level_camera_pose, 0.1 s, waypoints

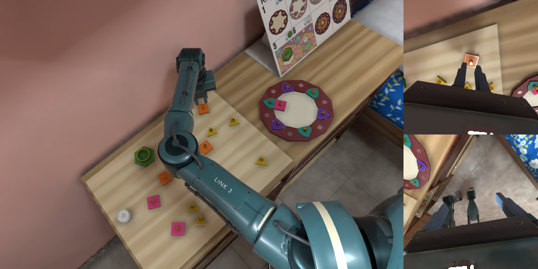R 527 615 356, 0 100 0, 100 0 5, 110. L -90 778 515, 1 100 1, 98 -1 20, 20. Base. Camera 1668, -10 89 44, 99 11 0
R632654339500600500600500505110 L478695379501600501598499520020 B500500500

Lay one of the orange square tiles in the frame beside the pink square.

L478702379
